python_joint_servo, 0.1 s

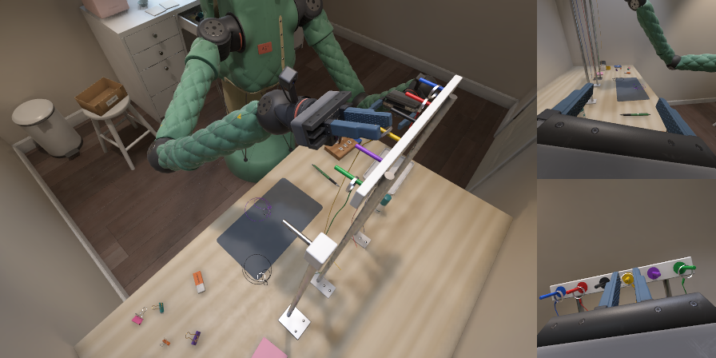R joints 70 49 -35 98 15 -26 -130, 944 -398 1314, 88 18 44, 20 -98 0, 23. L joints 42 15 -16 107 -86 72 -46, 774 1 978, 7 -100 -7, -98 -5 -21, 110. Torso joints 454. Camera 1077 -687 1590, -45 32 -83, 58 81 0
right.servo_j([1.228, 0.863, -0.603, 1.705, 0.265, -0.456, -2.277])
right.gripper.move(0.023)
left.servo_j([0.728, 0.253, -0.280, 1.863, -1.498, 1.255, -0.805])
left.gripper.move(0.110)
torso.move(0.454)

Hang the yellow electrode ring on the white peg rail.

right.servo_j([1.228, 0.852, -0.607, 1.688, 0.256, -0.446, -2.276])
right.gripper.move(0.038)
